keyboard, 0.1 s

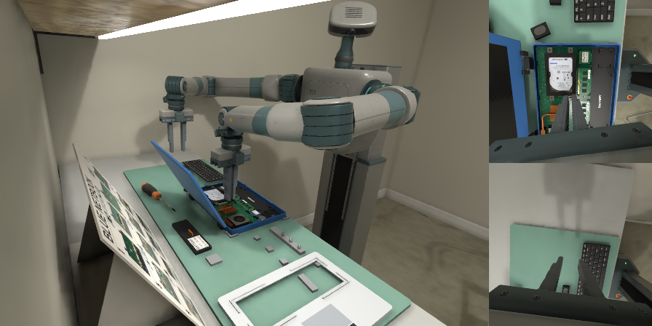R -264 360 1133, 0 100 0, 85 0 53, 38. L -25 419 835, 0 100 0, 74 0 67, 8. Base. Camera 462, 2 34 94, 100 -6 0

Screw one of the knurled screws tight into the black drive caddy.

L> q2 z10
